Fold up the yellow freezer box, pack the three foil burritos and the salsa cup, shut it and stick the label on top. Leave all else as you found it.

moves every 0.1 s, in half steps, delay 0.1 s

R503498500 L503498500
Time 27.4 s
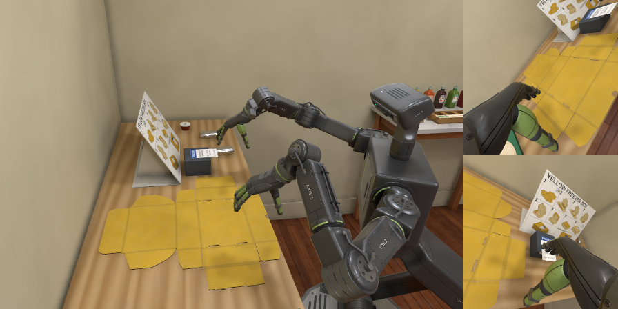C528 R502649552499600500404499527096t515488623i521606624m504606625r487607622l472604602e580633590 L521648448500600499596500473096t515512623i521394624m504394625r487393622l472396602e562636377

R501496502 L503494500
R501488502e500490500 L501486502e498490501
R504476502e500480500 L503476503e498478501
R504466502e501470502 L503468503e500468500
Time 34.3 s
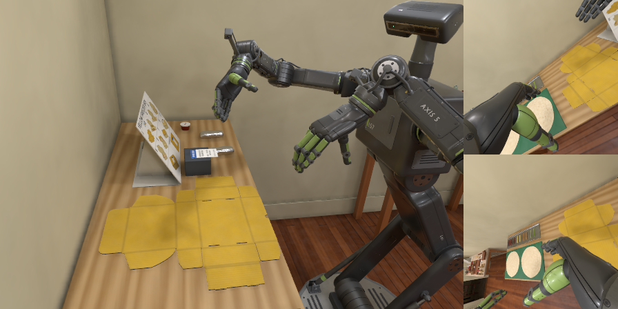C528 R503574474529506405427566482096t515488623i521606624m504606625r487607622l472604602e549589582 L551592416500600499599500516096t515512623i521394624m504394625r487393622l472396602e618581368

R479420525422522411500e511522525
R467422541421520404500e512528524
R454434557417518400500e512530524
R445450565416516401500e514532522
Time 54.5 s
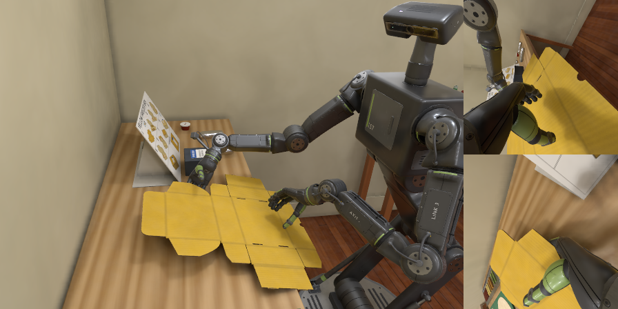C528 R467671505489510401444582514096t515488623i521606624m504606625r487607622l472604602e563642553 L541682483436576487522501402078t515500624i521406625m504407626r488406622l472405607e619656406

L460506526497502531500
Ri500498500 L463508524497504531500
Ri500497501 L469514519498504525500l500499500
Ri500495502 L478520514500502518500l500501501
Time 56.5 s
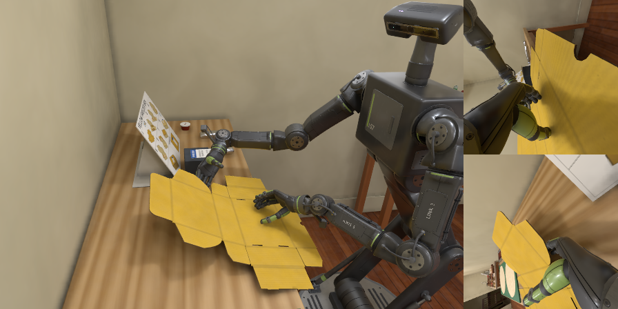C528 R483664515525498403426564479096t515488623i521600626m504606625r487607622l472604602e566644561 L529687490415552489517506402059t510485625i518410626m504412625r488406622l473407608e623661416

R534492513501476528500 Lt505506500i503501500m500497500
R535492510499478530500i500493502 Lt505508500i503500500
R535492507497480531500i500492502 L498516491t506509500i503499500m500498500
R532496507496480532500i500492502 Lt506510500i503498500
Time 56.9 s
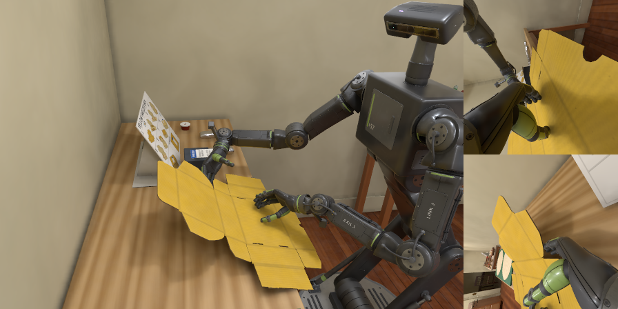C528 R491663518541505409419547465096t515488623i521601625m504606625r487607622l472604602e567645564 L529687491415551489517507402062t509487624i518411625m504409625r488406622l473407608e623661416

R532498507496482532500 Lm500499500
R534500506495482531500 Lt506508500i503497500m500499500
R535502504493480532500i499492502 Lt506507500
R534504503493482532500
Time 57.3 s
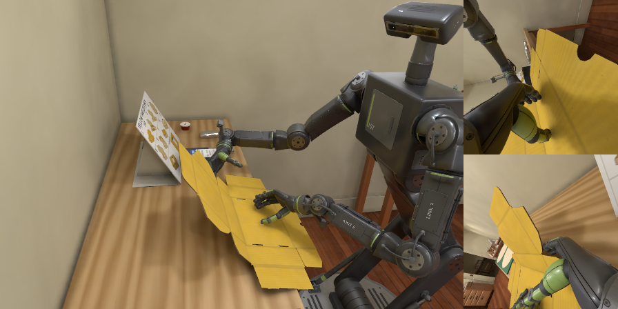C528 R498663521551513415415524453096t515488623i521601626m504606625r487607622l472604602e568646565 L528687490415552489517506402069t510493624i518409625m504408625r488406622l473407608e623661416

R534506503495482531500
R534506503499482530500i500493501
R531506503505482527500i500494501 Lt504504501
R528504499512480527500i500496500 Lm500499500
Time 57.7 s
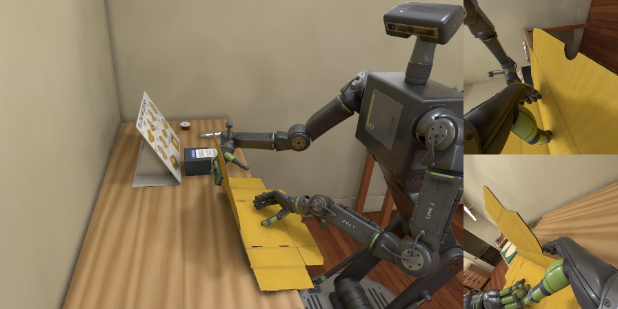C528 R504665523557524421419503442096t515488623i520597626m504606625r487607622l472604602e570647566 L528688490415552488517506402072t511495624i519409625m504408625r488406622l473406608e622661416

R526502499519482526500i500497501 Lt504503500
R524502498524484525500i501496501
R524502498524484525500
R523504499524482525500i501498500
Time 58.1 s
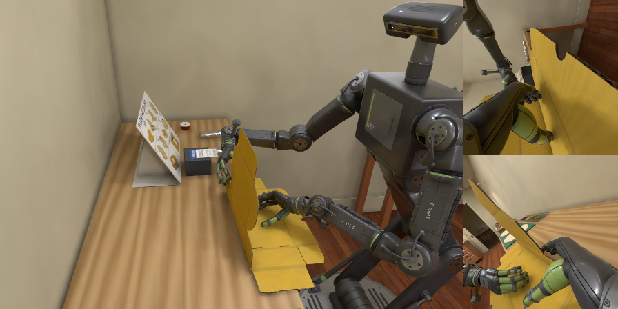C528 R509666524559546434427496432096t515488623i520596627m504606625r487607622l472604602e572649568 L528688490415552488517506402075t512497624i519408625m504407625r488406622l473406608e622661416

R523506499522482526500i501499500
R520510499521482524500i501500500
R519514497519482526500
R513518497518480527500
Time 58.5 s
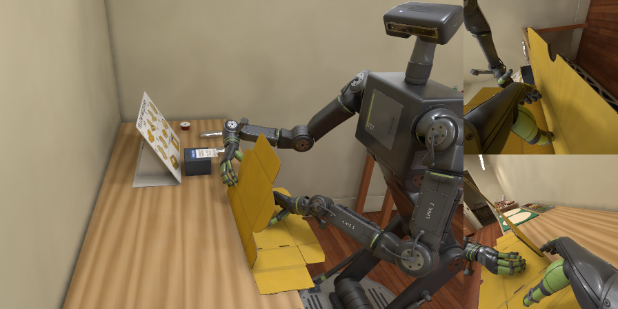C528 R513669525556564448436495423096t515488623i521597626m504606625r487607622l472604602e573649569 L528688490416552488518505402076t513498624i520408625m504407625r488406622l473406608e623661416

R510524497516478525500
R507526496516478525500
R507526496516480525500
R510524497515482527500
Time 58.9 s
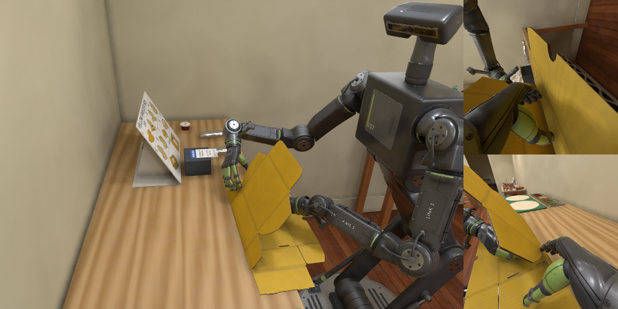C528 R514675525547582468452493413096t515488623i521598626m504606625r487607622l472604602e574650570 L528688490416552488518505402076t513498624i520408625m504407625r488406622l473406608e622661416

R514526498516484528500
R518526500518488527500
R521524500518490524500
R518522500512494514500i499496501
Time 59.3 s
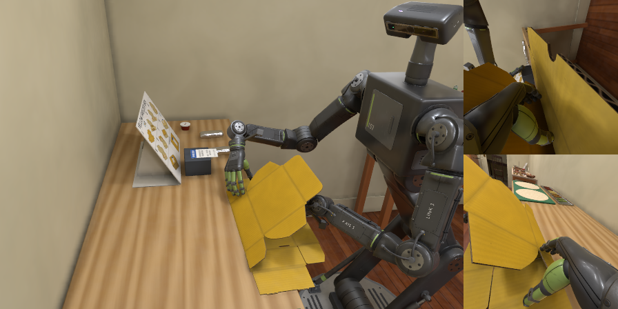C528 R516680525530593481462494408096t515488623i521600625m504606625r487607622l472604602e579652573 L528688490416552488518505402076t513498624i520408625m504407625r488406622l473406608e622661416

Ri499493502
Ri500491502
hold
hold
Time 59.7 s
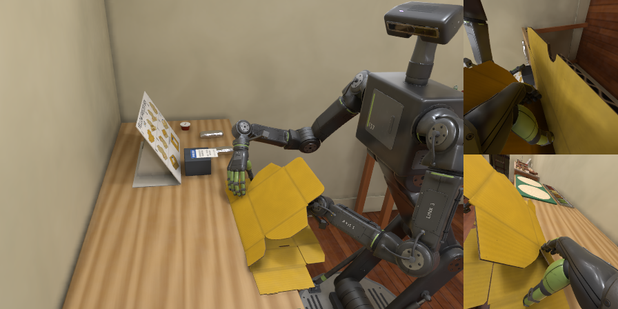C528 R516680526525595482464493407096t515488623i520602625m504606625r487607622l472604602e580653573 L528688490416552488518505402076t513498624i520408625m504407625r488406622l473406608e622661416

R510518499509498495500i501489503
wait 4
Ri501490502
hold
hold
hold
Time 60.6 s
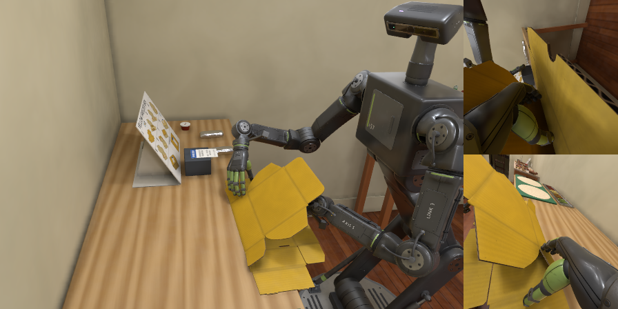C528 R516680526525595483464493407096t515488623i521602625m504606625r487607622l472604602e580653573 L528688490416552488518505402076t513498624i520408625m504407625r488406622l473406607e622661416

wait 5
Ri501490502
hold
Ri501489502
R512518498
hold
Ri501490503
hold
hold
hold
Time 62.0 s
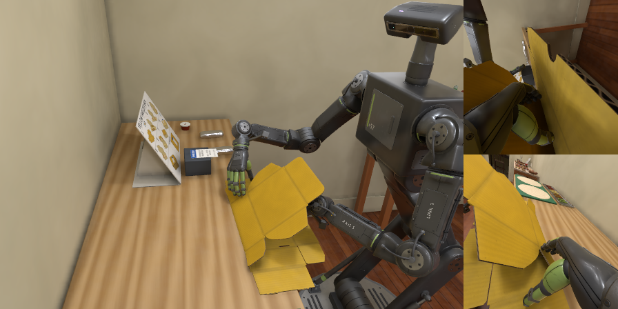C528 R516680526525595483463493407096t515488623i521602625m504606625r487607622l472604602e580653573 L528688490416552488518505402076t513498624i520408625m504407625r488406622l473406607e622661416

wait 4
Ri502490502
hold
hold
hold
Ri501489502
hold
Ri501489503
hold
hold
Ri501490502
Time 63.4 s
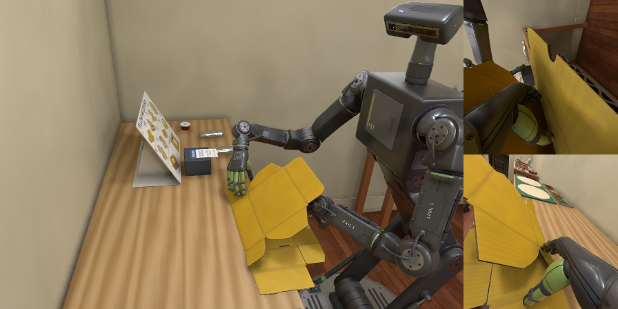C528 R516680526525595483463493407096t515488623i521602626m504606625r487607622l472604602e580653573 L528688490416552488518505402076t513498624i520408625m504407625r488406622l473406607e622661416

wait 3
R512518498
Ri500489502
hold
Ri500489503
Ri501490502
Ri501489502
Ri501490502
Ri501488503
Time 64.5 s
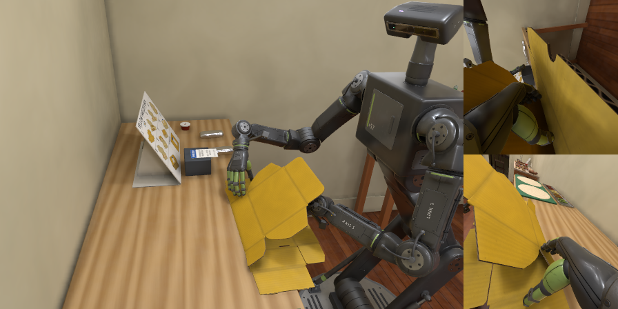C528 R516680526525595483463493407096t515488623i521602625m504606625r487607622l472604602e580653573 L528688490416552488518505402076t513498624i520408625m504407625r488406622l473406607e622661416

hold
Ri501489503
Ri501490502
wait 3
Ri501489502
Ri501489503
Ri501490502
hold
Ri501490502
R510516499505498493500
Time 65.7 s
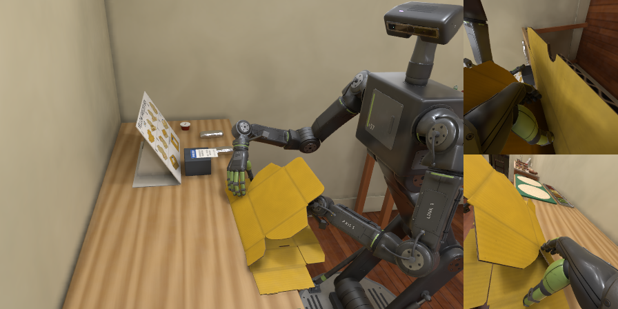C528 R516680526525595483463493407096t515488623i521602625m504606625r487607622l472604602e580653573 L528688490416552488518505402076t513498624i520408625m504407625r488406622l473406607e622661416

R502506499499502483500
R492494496492506472500
R489482496490510469500
R492476499488514471500
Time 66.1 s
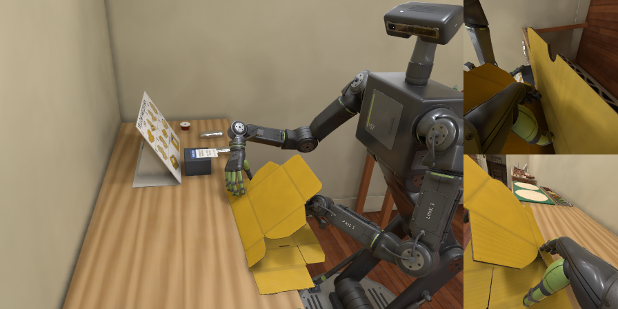C528 R515678525539589475458493409096t515488623i522596627m504606625r487607622l472604602e576651571 L528688490416552488518505402076t513498624i520408625m504407625r488406622l473406608e622661416

R494472502487516472500
R495470504485518473500
R497472503485520473500i500499500
R496474501485520473500i499500500
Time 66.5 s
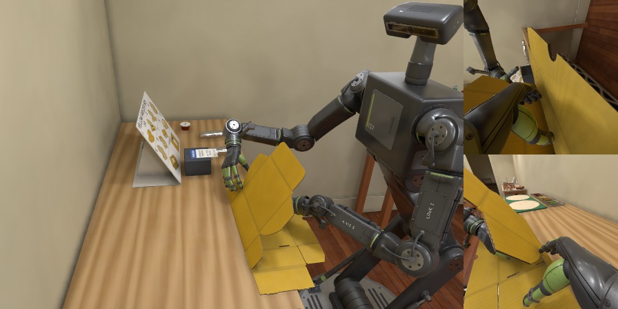C528 R514672525552575460445494417096t515488623i522593627m504606625r487607622l472604602e574649570 L528688490416552488518505402076t513498624i520408625m504407625r488406622l473406608e622661416

R492478499484520475500i499501500
R489480499482518476500i499501500
R487484498482516476500i500501500
R485488497481516474500i500501500
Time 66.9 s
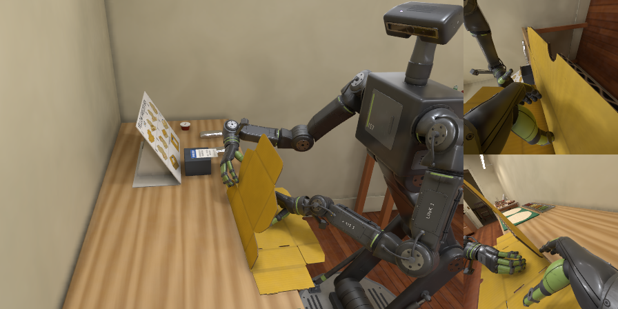C528 R512667524558558443433495426096t515488623i520595627m504606625r487607622l472604602e573649569 L528688490416552488518505402076t513498624i520408625m504407625r488406622l473406608e622661416

R485494497479516476500i500503499
R485494497479514476500i500508498
R483494496479514476500i501509498
R482496497481516477500i501507498
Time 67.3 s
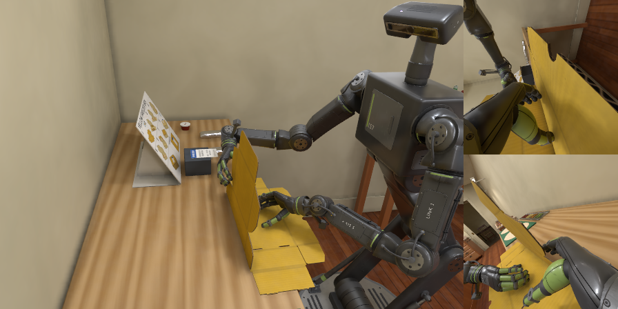C528 R508666523560536429424499435096t515488623i521603625m504606625r487607622l472604602e570647567 L528688490416552488518505402076t513498624i520408625m504407625r488406622l473406608e622661416

R483496496485514479500
R482494494490512479500
R482494494496512480500i500503499
R483494496502512480500
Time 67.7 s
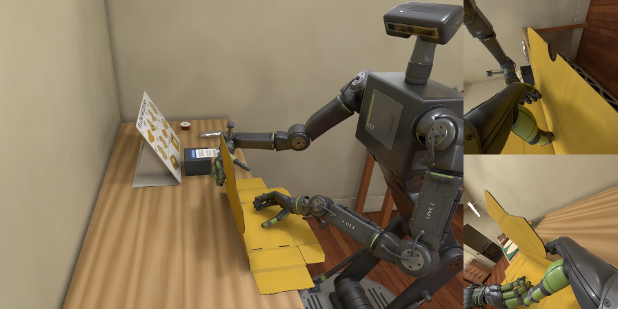C528 R503664522557520420418507443096t515488623i521602626m504606625r487607622l472604602e569646565 L528688490416552488518505402076t513498624i520408625m504407625r488406622l473406608e622661416

R485494495504512480500
R485492495504512480500
R483494501504510480500
R480494514504508483500
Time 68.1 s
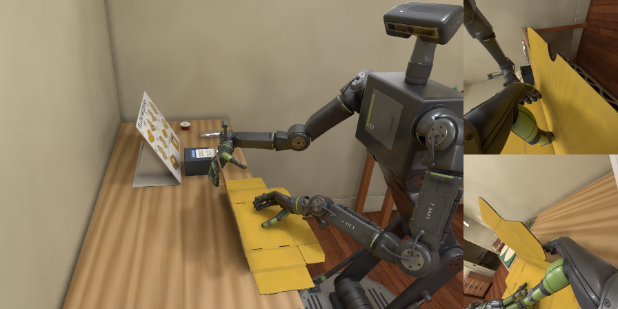C528 R499663521553514416416521450096t515488623i521604625m504606625r487607622l472604602e568646565 L528688490416552488518505402076t513498624i520408625m504407625r488406622l473406608e622661416

R480492538502506487500
R481490561502504493500
R483486582
R489484586
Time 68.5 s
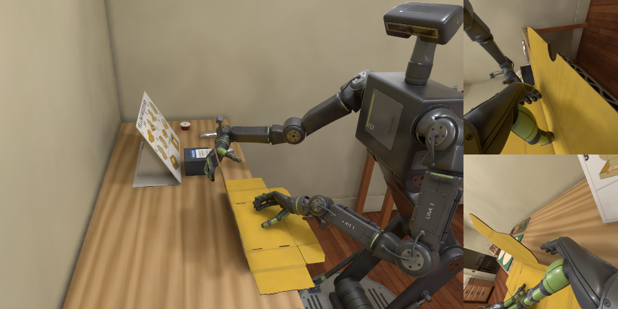C528 R494661534551512415416527454096t515488623i521604625m504606625r487607622l472604602e563638571 L528688490416552488518505402076t513498624i520408625m504407625r488406622l473406608e622661416

R495486556
hold
R503498497
hold
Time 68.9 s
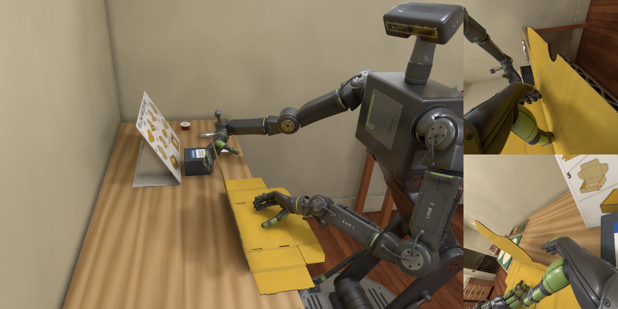C528 R493660541551512415416527453096t515488623i521604625m504606625r487607622l472604602e560632575 L528688490416552488518505402076t513499624i520408625m504407625r488406622l473406608e623661416

hold
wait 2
R503496497
hold
hold
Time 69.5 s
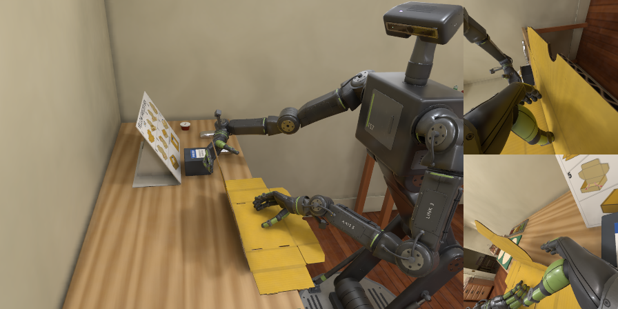C528 R493660541551512415416527453096t515488623i521604625m504606625r487607622l472604602e560632575 L528688490416552488518505402076t513498624i520408625m504407625r488406622l473406608e623661416

R503498497t512505501i501508497m500492500r500495500l500495503
Rt517511501i501506498m500486501r500486503l499489506
Rt514525503i502506498m499486501r498485503l496487506
Rt505531502i502506497m498489501r496485502l497487505
Rt501534499m500486499r497485501l498487504
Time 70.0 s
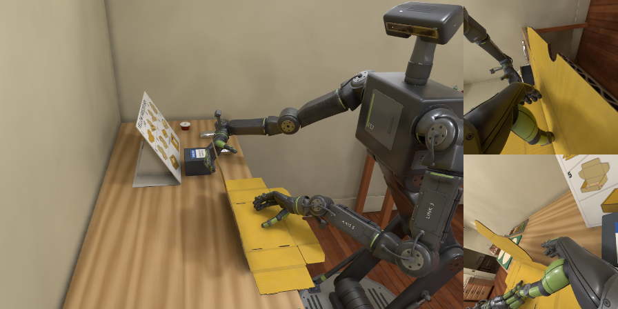C528 R493660541551512415416527453081t531505626i523610622m503592626r486593624l469592608e560633575 L528688490416552488518505402076t513498624i520408625m504407625r488406622l473406608e623661416

Rt500535493i501506497m501486498r499485500l498487503
Rt501534489i501506497m502486498r501486499l499487502
Rt501531485i501506497m501487497r502486498l501487501
Rt500528482i501506497m501487496r502486497l503488500
